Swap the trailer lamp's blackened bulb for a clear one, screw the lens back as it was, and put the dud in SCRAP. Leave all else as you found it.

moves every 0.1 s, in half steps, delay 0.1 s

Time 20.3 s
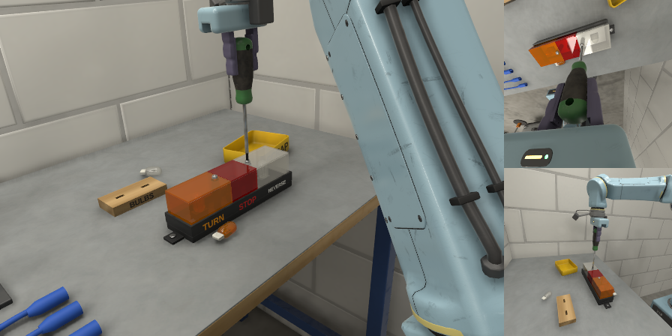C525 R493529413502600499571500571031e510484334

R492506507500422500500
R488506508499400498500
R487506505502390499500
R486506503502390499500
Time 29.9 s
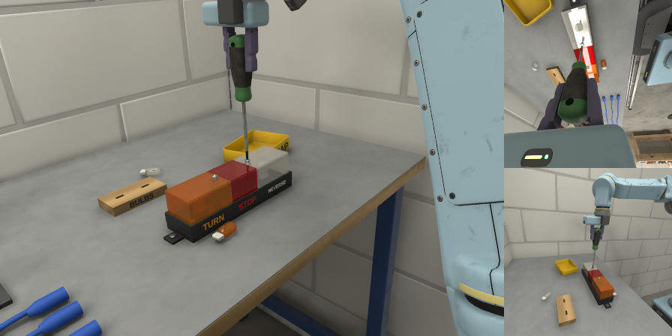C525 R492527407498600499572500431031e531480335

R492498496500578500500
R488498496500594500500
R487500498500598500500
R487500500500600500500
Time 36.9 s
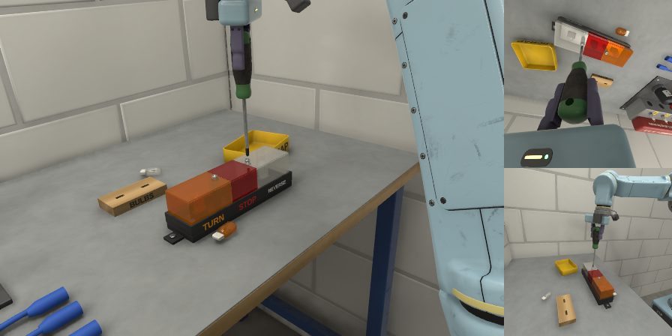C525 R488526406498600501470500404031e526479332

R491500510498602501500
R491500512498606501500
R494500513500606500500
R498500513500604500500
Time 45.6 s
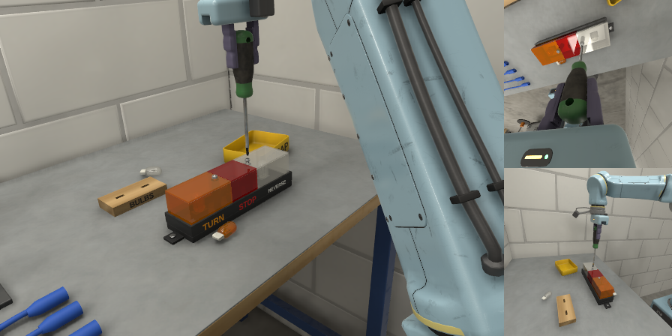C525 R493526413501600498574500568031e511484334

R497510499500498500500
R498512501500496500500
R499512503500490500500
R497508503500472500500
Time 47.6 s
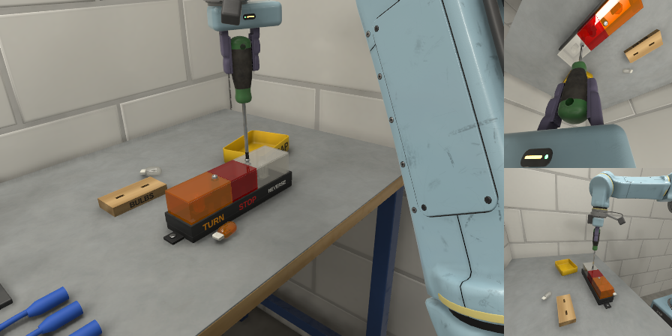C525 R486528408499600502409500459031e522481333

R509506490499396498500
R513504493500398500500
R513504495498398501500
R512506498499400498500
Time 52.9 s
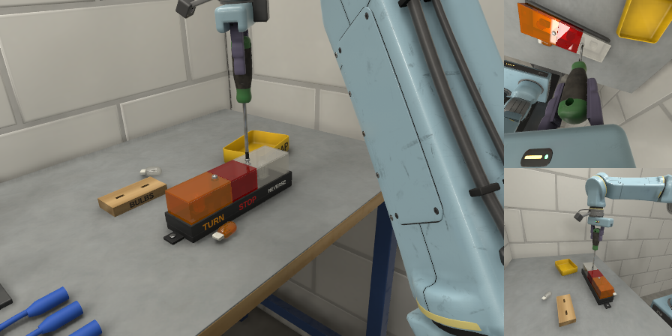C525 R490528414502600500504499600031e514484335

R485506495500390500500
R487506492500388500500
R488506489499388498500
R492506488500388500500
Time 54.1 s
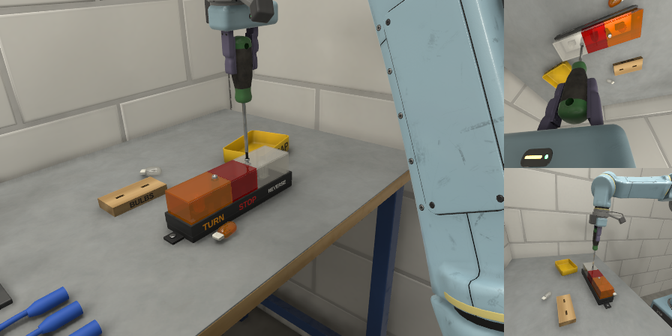C525 R487528407498600502432500427031e524480332

R515504495498398501500
R514504497500400500500
R513504500499400498500
R514504504499398498500
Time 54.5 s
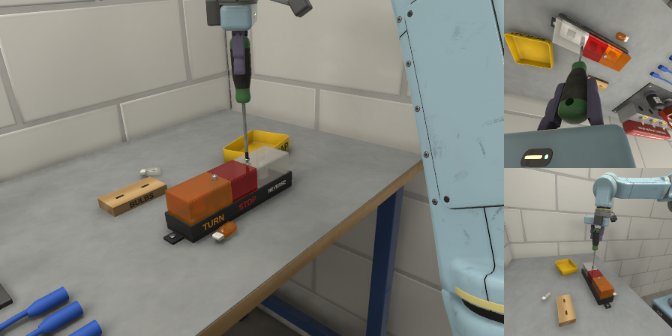C525 R489528406498600501500501400031e528479333

R515504505500404500500
R510504505500420500500
R508504506500440500500
R503504503498470501500
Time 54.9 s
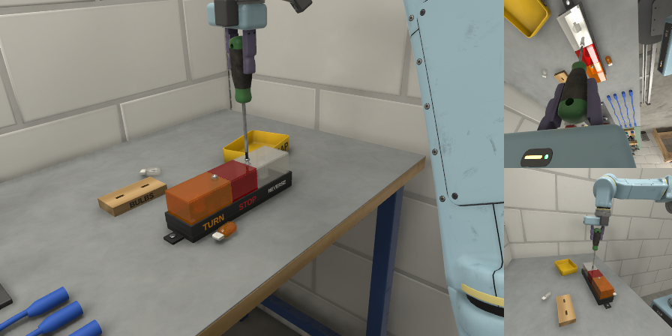C525 R492528407498600500564501423031e531480334

hold
R500504500499498498500
hold
hold
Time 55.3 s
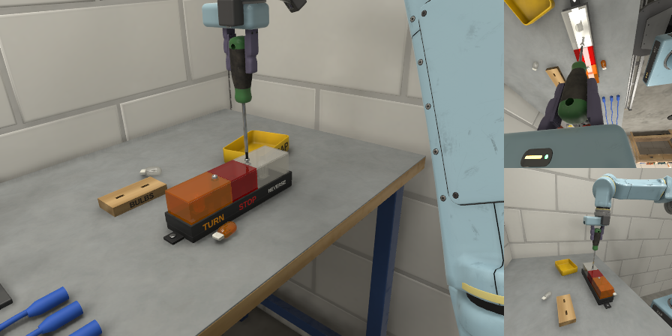C525 R492528407498600499574501432031e532480335

R500498500
R500492500
R500486500
R500486500501504502500
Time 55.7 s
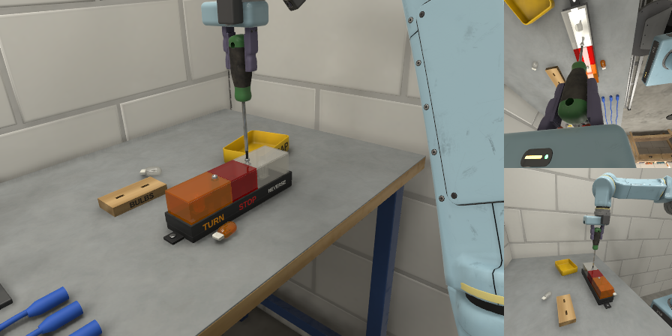C525 R492527407499600499574500432031e531480335

R496492495501524502500
R491496493500550500500
R483498489500572500500
R481498488500588500500
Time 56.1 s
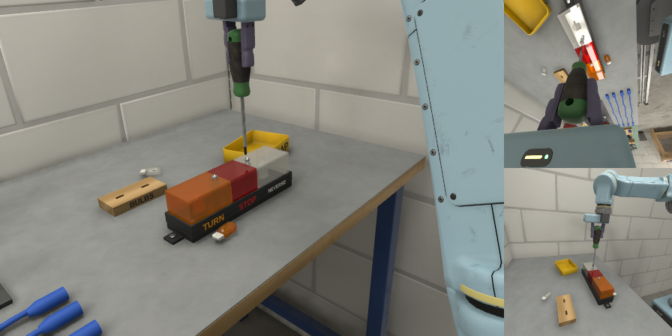C525 R491525406498600499554500416031e530480334

R478496486500594500500
R478498491500596500500
R478498493500598500500e487500494
R479498495500596500500
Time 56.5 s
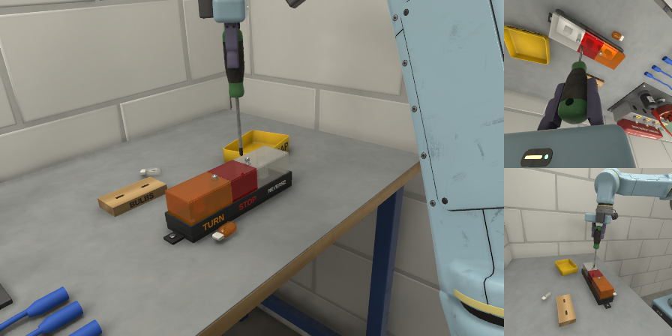C525 R486525404498600501486500401031e526479331

R480498497499598503500
R478498499499598503500
R482498502500600500500
R484500502500602500500
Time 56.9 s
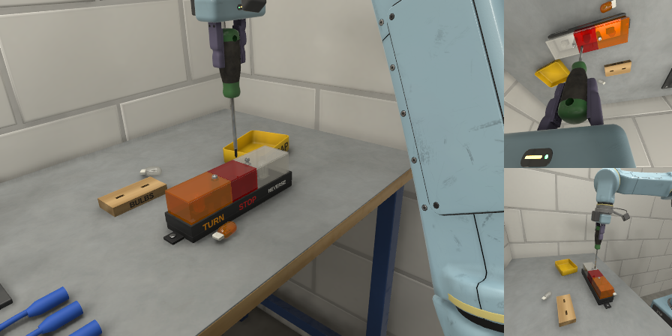C525 R482524403498600502423500436031e523479331

R486500503500600500500
R489500504498600501500
R489502506498604501500
R495500504500604500500
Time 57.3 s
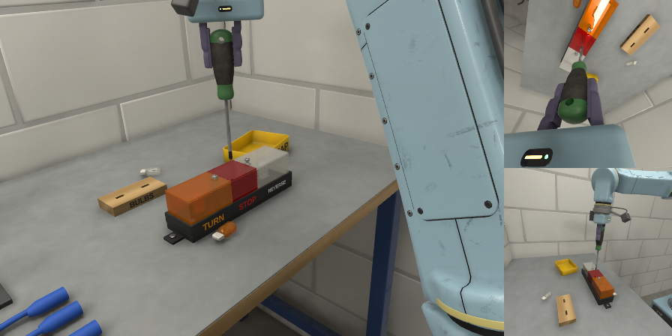C525 R479525404500600502400500506031e518480331

R497498503500606500500
R499500503500606500500
R500504500500606500500
R501502497499604503500
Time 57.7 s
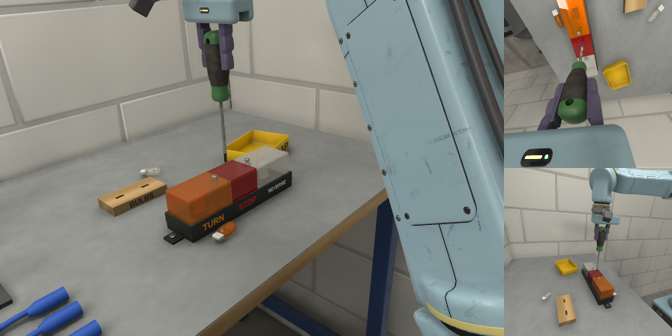C525 R478525404502600501435500576031e514481330

R504502494499604503500
R506502492500604500500
R504502488500604500500
R504504488498604501500e498494488
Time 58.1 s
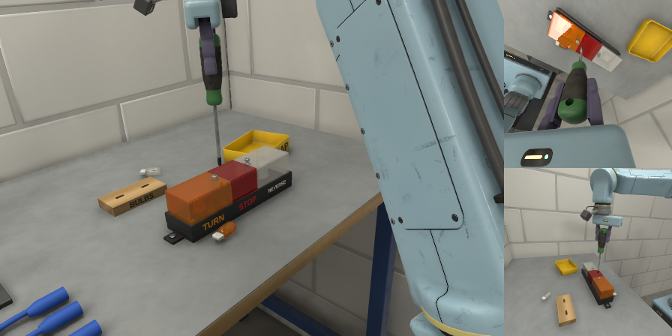C525 R479525403502600500507500600031e511481328

R504504486498598501500e500494487
R502502487500582500500
R500500487500562500500
R501500496500534500500
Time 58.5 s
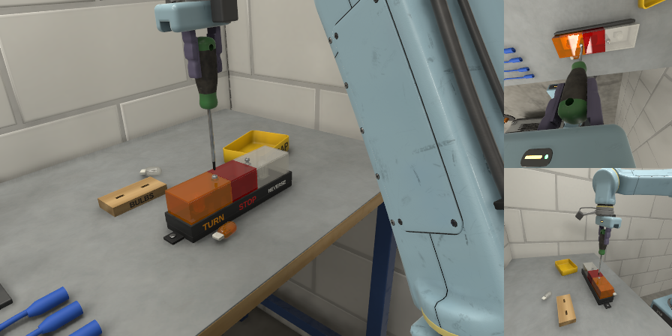C525 R479526400501600499567500574031e510479326

R500500500
hold
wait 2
R501502496
R502504493500498500500
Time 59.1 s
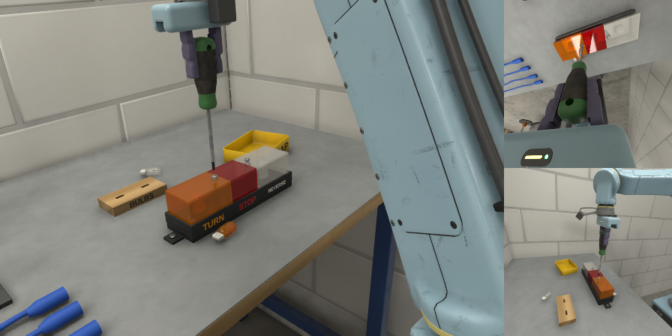C525 R479526400501600498574500568031e510479325

R501506496
R501508497500498500500
R500510500500496500500
R500510500500492500500
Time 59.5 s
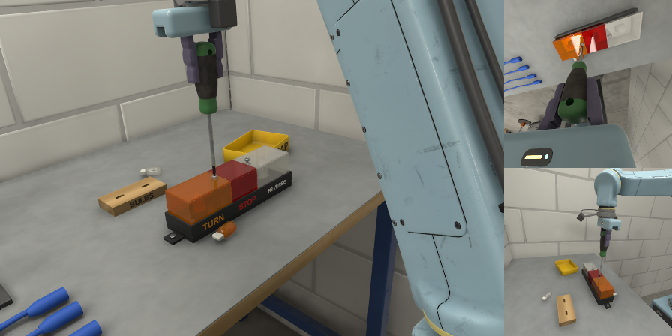C525 R480528399501600499573500569031e510479324

R497508503500474500500
R495504504500450500500
R491504505500422500500
R487504507500402500500
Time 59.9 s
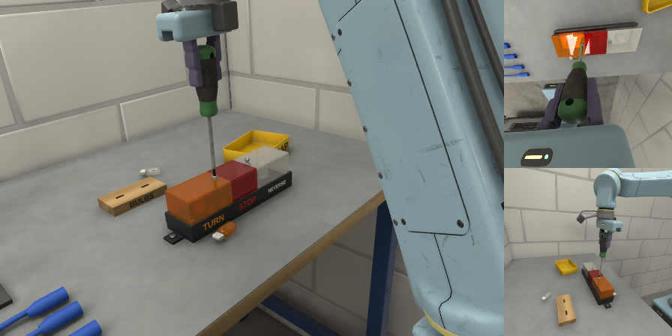C525 R479529399502600499552500586031e511479324

R484504503500390500500
R484504502499388498500
R484504497500390500500
R485504495500390500500
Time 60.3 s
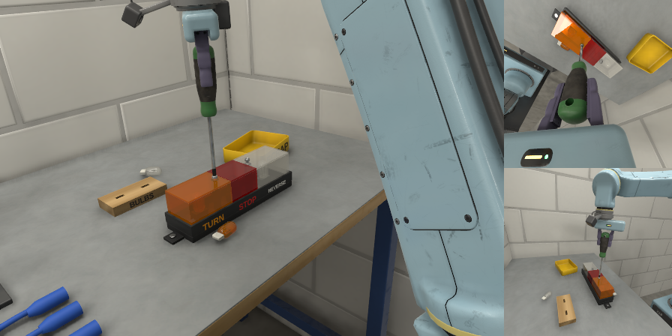C525 R476529400502600501474500597031e512479326

R488504491500388500500
R488504489499388498500
R492504488499388498500
R495504487499390498500
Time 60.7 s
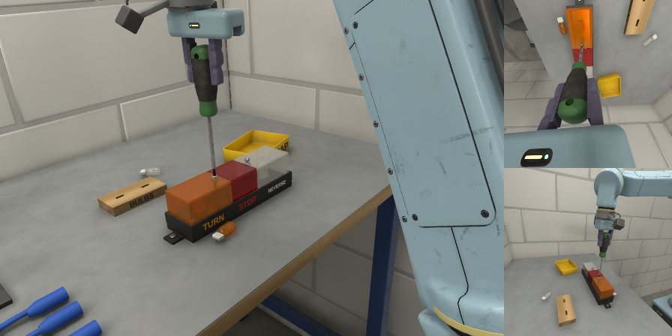C525 R473529398501600502411500546031e514479326

R499504485499392498500
R501504485499394498500e521496499
R504504486499394498500e523496500
R506504487499392498500
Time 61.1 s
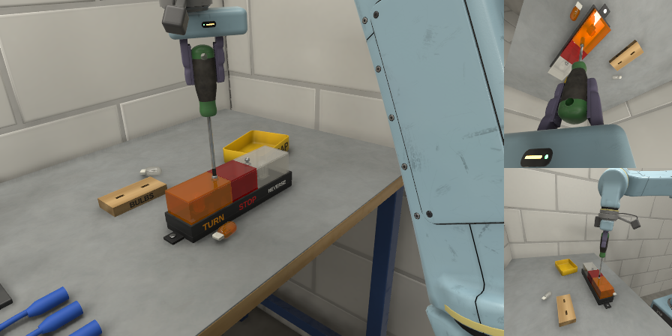C525 R473529395499600502405500468031e518477325

R509504488499394498500
R511504490499398498500
R512504492499398498500
R513504495499398498500
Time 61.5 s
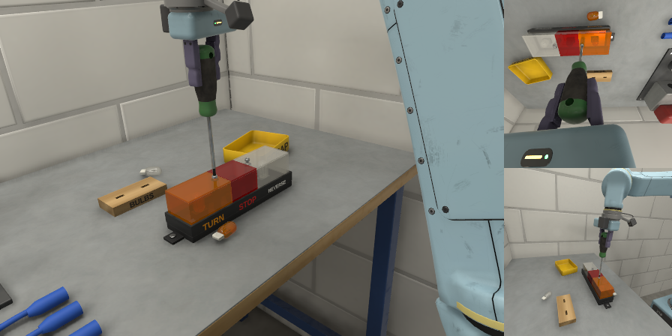C525 R475529393498600501455500411031e522476325

R514504497499400498500
R515504499499398498500
R514504504499400498500
R515504505499404498500
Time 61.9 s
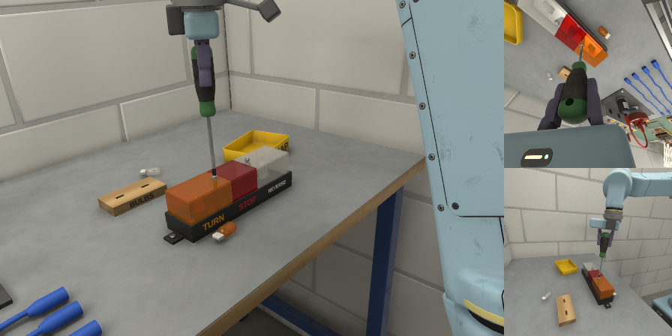C525 R477529392498600500528500404031e525476325

R510504505500420500500
R508502504500440500500
R503492503499470498500
R501486502500498500500
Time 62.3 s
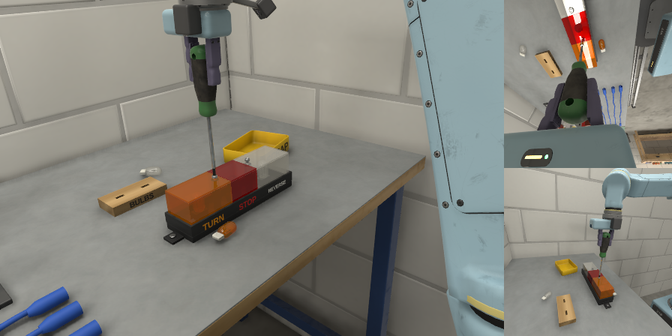C525 R479529393498600499572501431031e527476326

R497486497500528500500
R494494496500554500500
R490498495500576500500
R488500496500590500500
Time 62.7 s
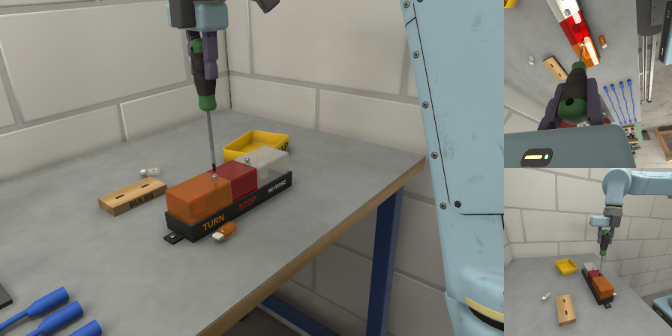C525 R478527393498600499551500414031e526476326

R487498498500596500500
R487500500501600502500e491500499
R488500502501602502500
R489500504500602500500
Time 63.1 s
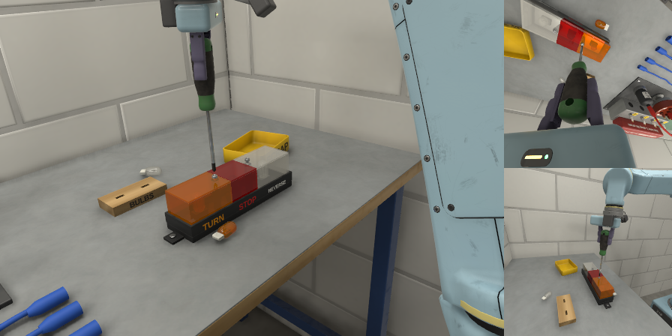C525 R476526392498600501481500402031e524476325

R487500507500600500500
R491500510498602501500
R491498512498602501500
R494500513500602500500
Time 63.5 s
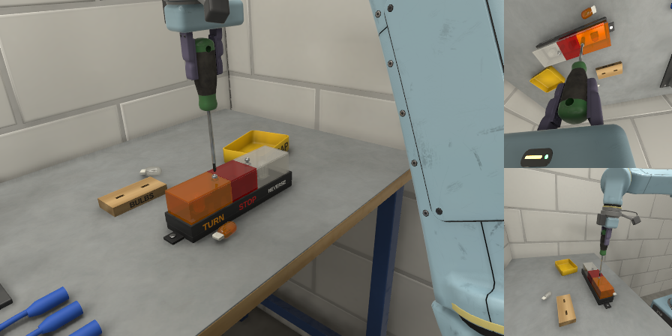C525 R473526394499600501419500442031e520477325

R496500514500604500500
R501500515500606500500
R503500514500606500500
R505498513500606500500
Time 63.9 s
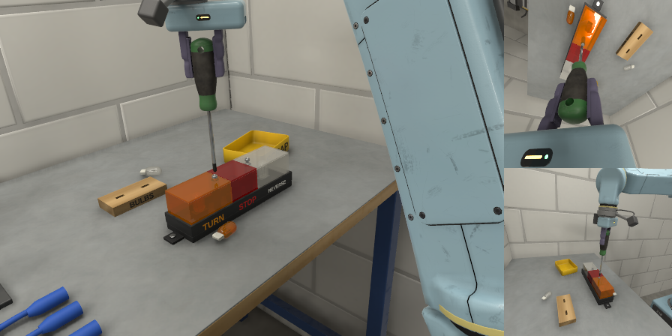C525 R473527397501600502401500516031e516478326

R507500513501608502500
R510500511499610503500
R513498508498612501500
R515500505498612501500
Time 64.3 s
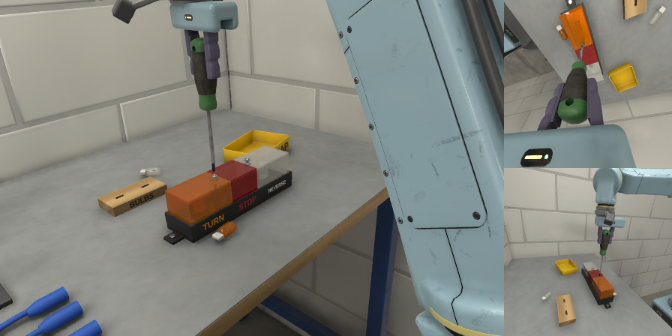C525 R475526400501600501445500583031e513479327

R513502502500608500500
R517500500500610500500e500498494
R514500497500610500500
R513498495500604500500
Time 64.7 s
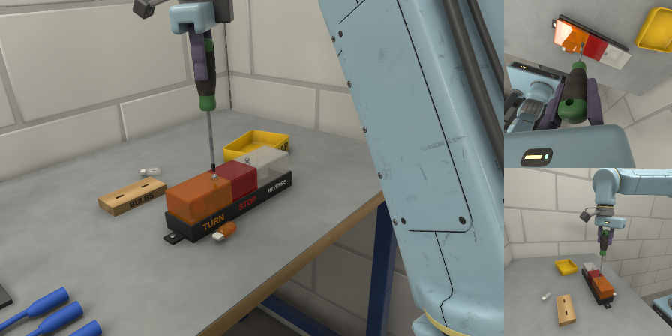C525 R478526400502600499523500597031e511479326

R508498493500584500500
R506500494501562502500
R505500496501536502500
hold
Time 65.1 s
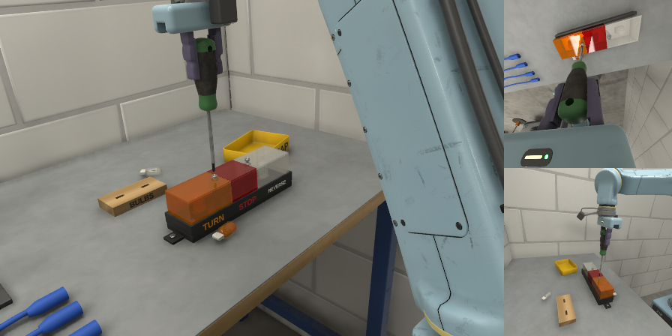C525 R480526399501600499572500569031e511479324

hold
R500500500500500500500
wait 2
R500504500500498500500
R500510500500496500500
R498512501499494498500
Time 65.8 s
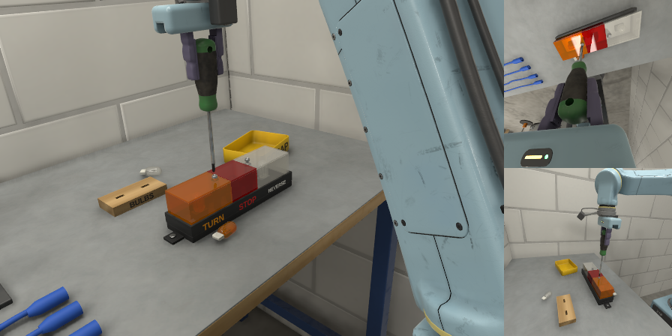C525 R480527399501600499574500567031e511479323

R499510503499492498500
R497508503500474500500
R495504504500450500500
R489504506500422500500
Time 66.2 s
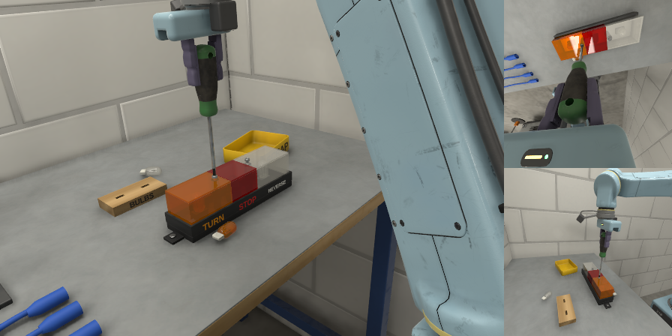C525 R479529399501600499566500575031e511479324

R487506507500400500500
R486504503500392500500
R484504502499390498500
R484506497499390498500
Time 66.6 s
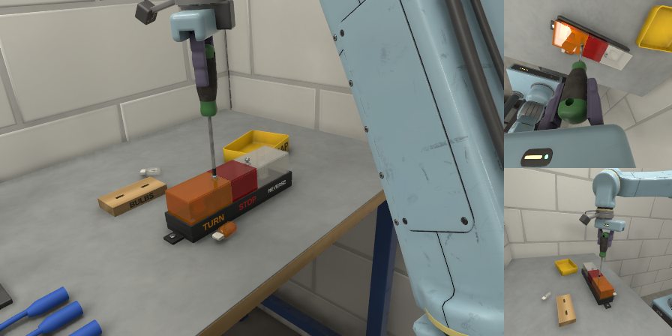C525 R477529400502600500505500600031e512479326

R487504494500390500500
R488504491500388500500
R488506491499390498500
R492506488499388498500
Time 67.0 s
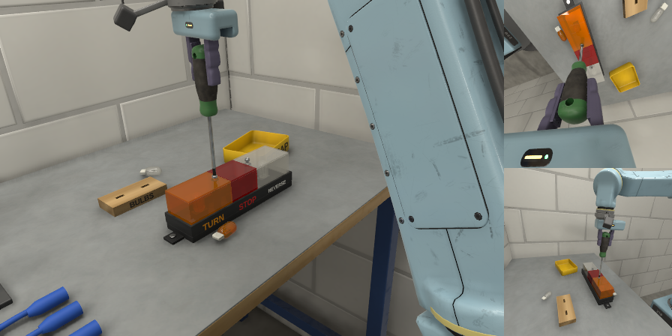C525 R474529399501600502430499572031e514479326

R495506487499388498500e522494501
R499506485499392498500
R501506485499392498500
R504506486499394498500
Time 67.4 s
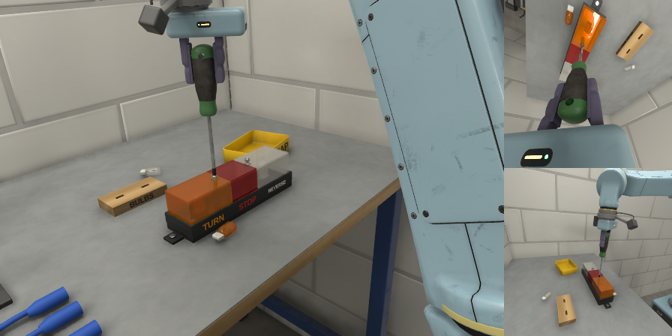C525 R473529396499600503400499498031e518478326

R506506487499398498500
R509506488499398498500
R509506490499398498500
R513506493499398498500
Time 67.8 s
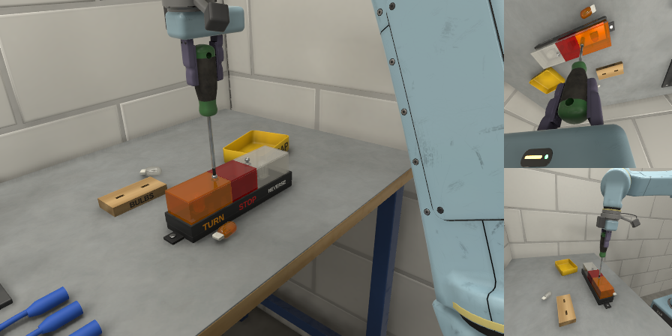C525 R474529393498600502430500429031e521476325

R513506495499398498500
R514506497499398498500
R515506501499398498500
R514506504499398498500
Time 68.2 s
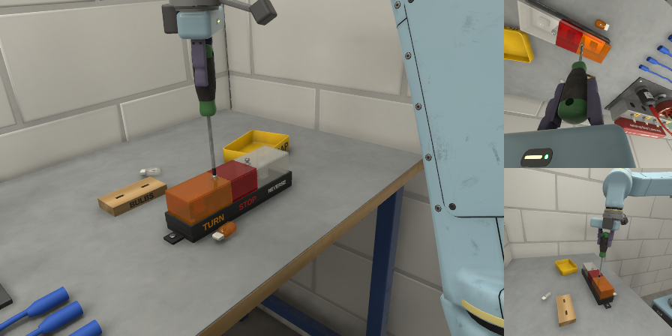C525 R476528392497600500498500400031e524476325

R513506506499402498500
R511506507499418498500e517504513
R508504506500440500500e515504512
R505494502500468500500
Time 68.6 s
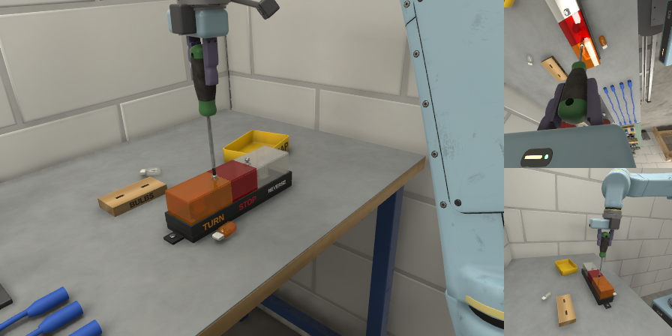C525 R479528393498600499563500422031e527476327

R500486500502494499500
R499486498500524500500
R495494498500550500500
R490500495500574500500
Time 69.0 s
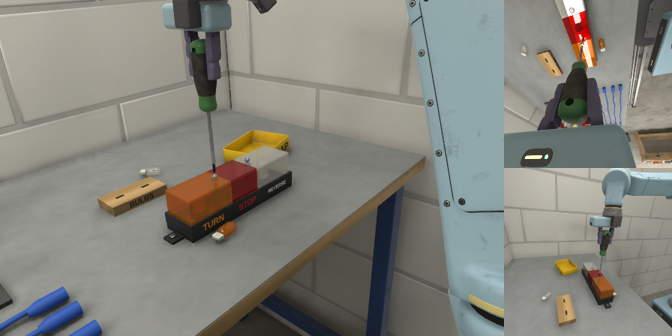C525 R479526393498600499567500426031e528477327

R487498494500590500500
R489498498500596500500
R487500500500600500500
R485500501500600500500
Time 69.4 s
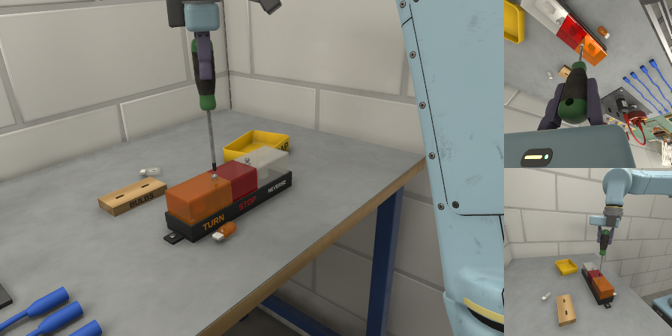C525 R477526393498600500511500401031e525476325

R487500505500600500500
R490500508500602500500
R491500510501602502500
R491500510501602502500
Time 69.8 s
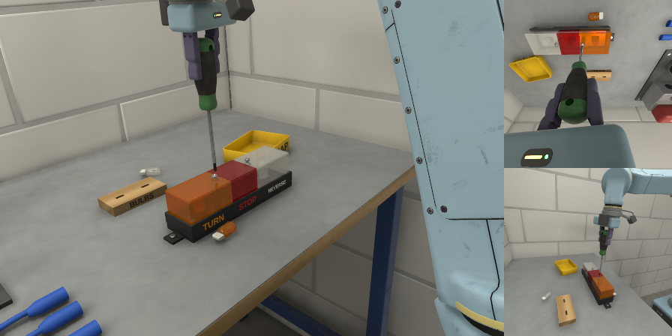C525 R474526393499600501440500420031e521476325

R493500511500600500500
R496500514498604501500
R499498515498604501500
R503500514500606500500
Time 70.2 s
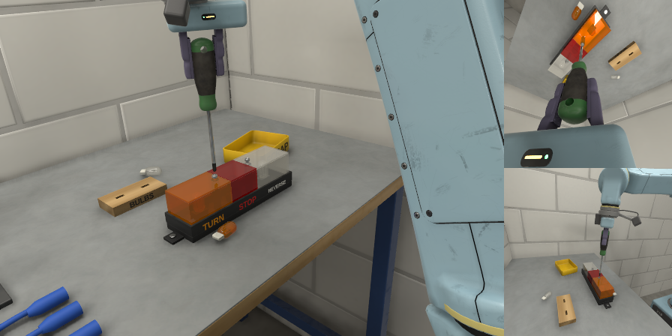C525 R473526396500600502401500485031e517478326

R505500513500606500500
R507500513500608500500
R508500512500608500500e494506506
R512500509501610502500
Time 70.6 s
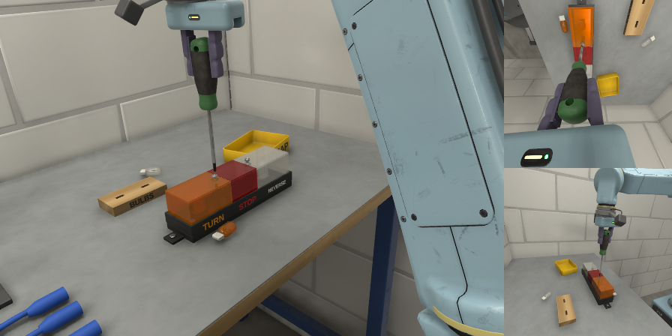C525 R474526399502600502421500561031e514479327

R515500507499612503500
R513500502498610501500
R515500499500608500500
R516498497500608500500
